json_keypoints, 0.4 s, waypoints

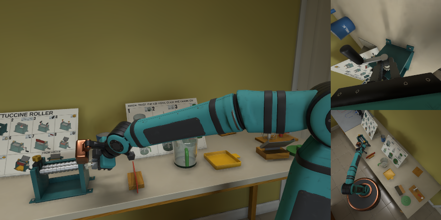R 586 310 102, 71 32 -63, -70 22 -68, 19. Base. Camera -170 430 472, 84 -49 -23, -51 -86 -3
{"arm": {"points": [501.3, 271.9, 177.8, 599.9, 305.7, 115.2, 572.6, 314.2, 88.8]}, "base": [0.0, 0.0, 0.000]}

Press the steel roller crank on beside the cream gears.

{"arm": {"points": [499.7, 271.2, 179.3, 602.1, 303.3, 120.1, 567.0, 314.2, 86.3]}}
